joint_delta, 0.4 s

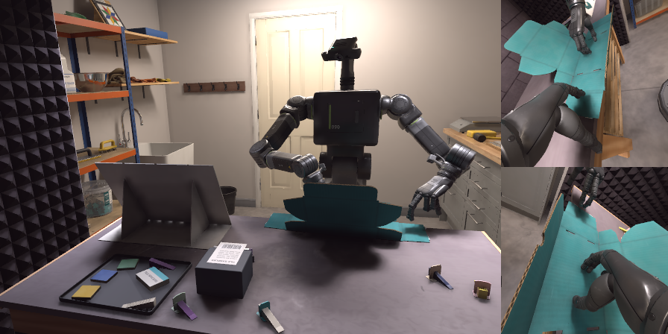R joints 56 22 -64 78 72 -59 -27, 507 -8 917, 1 0 -100, 33 95 1, 57, tips 14 11 124, 24 83 126, 6 84 125, -10 40 66, -21 39 59. L joints 20 40 -7 98 70 -83 -40, 446 289 947, 1 -2 -100, -56 83 -3, 96, tips 15 12 123, 24 -104 125, 6 -106 125, -10 -40 66, -21 -39 60. Torso joints 390. Base. Camera 1679 75 1414, -92 -30 -24, -30 95 -4

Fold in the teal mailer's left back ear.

R489499496491497509495502t508499501i500500500m499502501r500500500l500500499 L716416397220466494384500t501500500i500498500m500500501r500500500l501500500
